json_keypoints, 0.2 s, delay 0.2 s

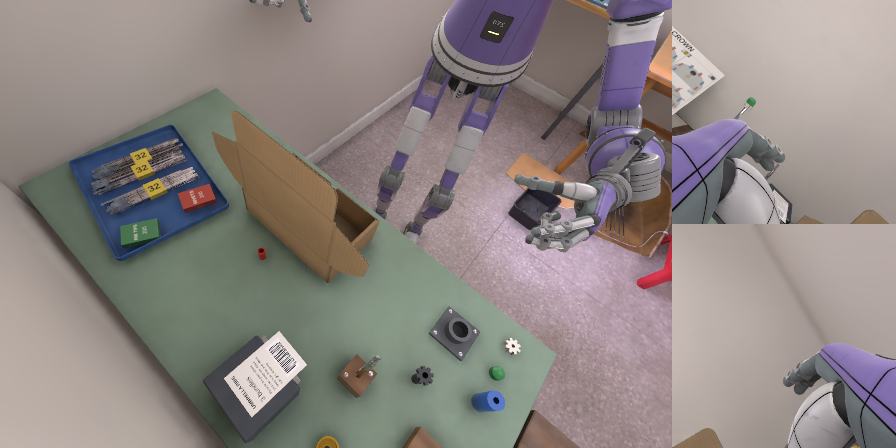R 277 -447 321, 87 42 -26, 49 -79 36, 96, tips 15 -12 123, 23 106 124, 6 106 125, -10 40 66. L 553 122 295, 23 -96 -16, -97 -22 -11, 96, tips 15 12 123, 23 -106 124, 6 -106 125, -10 -40 67. Base. Camera 956 -88 686, -52 -11 -85, -38 92 11
{"right": {"points": [172.6, -497.2, 351.2, 249.0, -401.0, 299.6, 305.5, -493.1, 341.6], "thumb": [15.0, -12.3, 123.0], "index": [23.3, 105.5, 124.3], "middle": [5.9, 106.3, 125.3], "ring": [-9.8, 40.2, 66.2]}, "left": {"points": [525.2, 237.1, 314.5, 496.8, 109.4, 289.1, 609.4, 134.6, 301.4], "thumb": [15.0, 12.3, 123.0], "index": [23.3, -105.5, 124.3], "middle": [5.9, -106.2, 125.3], "ring": [-9.8, -40.5, 67.3]}, "base": [0.0, 0.0, 0.000]}

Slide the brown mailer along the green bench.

{"right": {"points": [191.3, -494.3, 323.4, 272.6, -419.6, 257.9, 316.8, -489.8, 296.5], "thumb": [15.2, 3.7, 124.1], "index": [24.2, 86.2, 125.5], "middle": [5.8, 90.3, 125.3], "ring": [-9.7, 39.7, 66.8]}, "left": {"points": [494.4, 209.7, 308.3, 470.0, 91.8, 263.7, 559.9, 104.5, 274.7], "thumb": [15.2, -3.7, 124.1], "index": [24.2, -86.2, 125.5], "middle": [5.9, -90.1, 125.3], "ring": [-9.7, -40.1, 67.1]}}
